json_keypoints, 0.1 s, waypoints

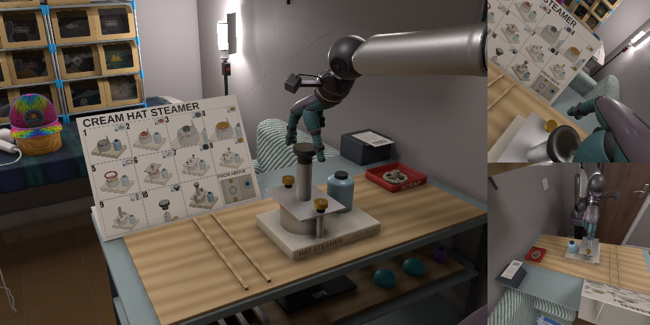R 543 119 227, 0 -1 -100, 100 -9 0, 96, tips 15 -13 123, 23 103 125, 6 106 125, -10 41 63, -22 40 58. Base. Camera -161 690 586, 79 -47 -40, -52 -85 -2
{"arm": {"points": [543.4, 119.9, 346.9, 485.1, 124.1, 227.2, 600.6, 113.3, 226.7], "thumb": [15.1, -12.6, 122.9], "index": [23.3, 102.7, 125.3], "middle": [6.3, 106.4, 125.5], "ring": [-9.7, 40.8, 62.7], "little": [-21.9, 39.7, 57.9]}, "base": [0.0, 0.0, 0.000]}

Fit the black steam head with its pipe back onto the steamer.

{"arm": {"points": [543.9, 118.5, 347.0, 484.8, 124.6, 227.7, 600.3, 113.8, 226.3], "thumb": [15.2, -12.9, 122.5], "index": [23.4, 105.1, 124.5], "middle": [6.2, 106.9, 125.4], "ring": [-9.7, 40.8, 64.7], "little": [-20.7, 39.4, 59.6]}, "base": [0.5, 0.0, 0.000]}
